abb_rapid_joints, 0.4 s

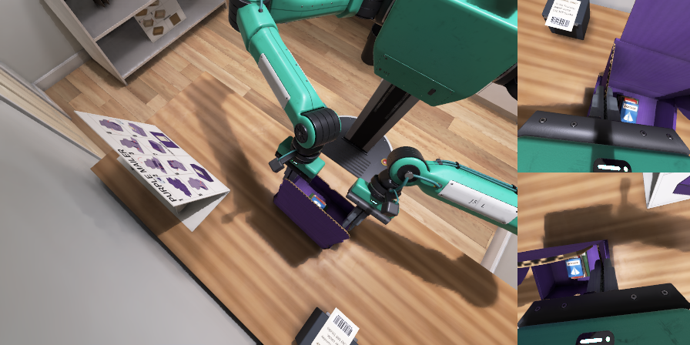R joints 101 28 -97 95 -94 82 -111, 652 -97 1018, 25 -2 -97, -4 -100 1, 3. L joints 90 34 -91 112 51 -83 83, 645 103 997, 63 2 -78, 3 -100 0, 2. Torso joints 608. Base. Camera 864 -19 1628, -26 -23 -94, -65 76 -1
T_ROB_R: MoveAbsJ [101.2,28.4,-97.1,95.0,-94.3,82.4,-110.6], vmax, fine, tool0;
T_ROB_R: g_MoveTo 2.8;
T_ROB_L: MoveAbsJ [90.3,33.9,-91.4,112.0,50.9,-82.8,82.9], vmax, fine, tool0;
T_ROB_L: g_MoveTo 2.2;
Set_torso [607.9];
Set_base [0.0,0.0,0.0];

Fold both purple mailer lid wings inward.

T_ROB_R: MoveAbsJ [101.7,29.7,-98.3,100.8,-99.9,80.7,-105.3], vmax, fine, tool0;
T_ROB_R: g_MoveTo 5.8;
T_ROB_L: MoveAbsJ [88.9,34.9,-92.8,115.9,43.4,-82.9,87.1], vmax, fine, tool0;
T_ROB_L: g_MoveTo 0.0;
Set_base [0.1,0.0,0.0];
